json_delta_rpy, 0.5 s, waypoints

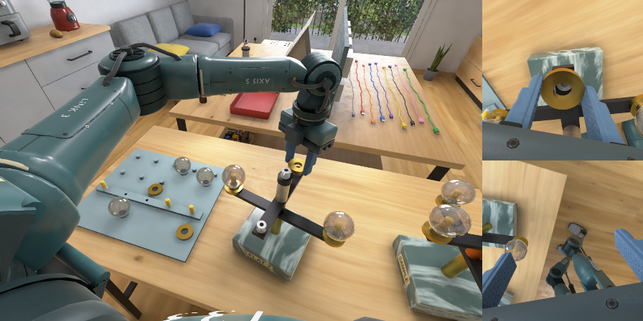R 330 -441 371, -1 -1 -100, -78 -62 1, 110. L 519 109 211, -1 0 -100, -42 -91 0, 44. Base. Head 28 42. Camera 103 39 581, 66 35 -67, 47 -88 0

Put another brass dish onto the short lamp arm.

{"right": {"position": {"x": -0.3, "y": 0.4, "z": 0.3}}, "left": {"position": {"x": 2.4, "y": -2.4, "z": -5.5}, "rotation": {"roll": -0.1, "pitch": -0.2, "yaw": 0.0}, "grip": 0.35}, "base": {"forward": 0.1, "left": 0.2, "turn_left": 0.0}}
